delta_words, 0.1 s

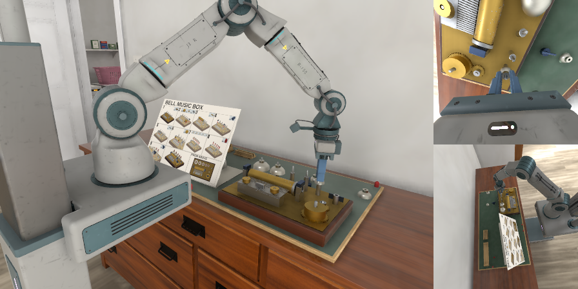R 315 344 752, 1 100 1, 28 -1 96, 17. Base. Camera 462, 0 31 95, 100 0 0

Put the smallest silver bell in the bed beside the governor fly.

R down 1 close 17 B500500500
